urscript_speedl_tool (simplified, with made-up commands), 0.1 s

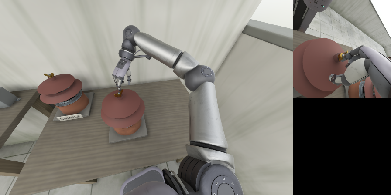R -98 301 337, 0 100 0, -54 0 -84, 28, tips 13 12 105, 11 69 105, 5 37 63, -8 34 55. Base. Camera 584, 0 75 66, 100 0 0

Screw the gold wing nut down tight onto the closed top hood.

speedl(in_tool([-0.002, 0.006, 0.000, 0.00, 0.00, 0.00]), a=5)
rq_move(176)
set_thumb([0.000, 0.000, 0.000])
set_index([0.002, -0.015, 0.000])
set_middle([0.000, 0.000, 0.000])
set_ring([0.000, 0.000, 0.000])
set_base([0.000, 0.000, 0.00])
